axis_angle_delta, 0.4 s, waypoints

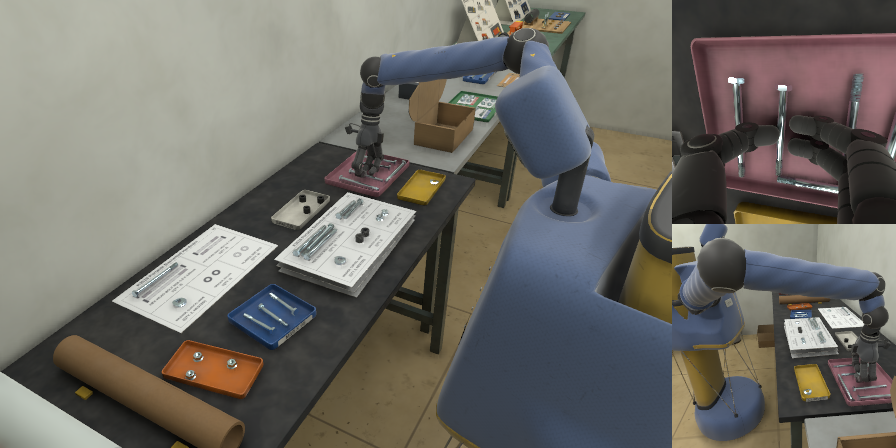R 820 -470 11, -2 16 -99, 14 -98 -16, 10, tips 0 -17 159, 15 15 160, -15 16 160. Base. Camera -156 815 881, 55 -63 -55, -77 -64 -2

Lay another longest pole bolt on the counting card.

position: -0.3 0.5 1.5; rotation: -0.98 -0.20 -0.01 1.1; gripper: 1.0; thumb: 0.0 0.0 0.0; index: 0.0 0.0 0.1; middle: 0.0 0.0 0.1
base: 0.0 0.0 0.0
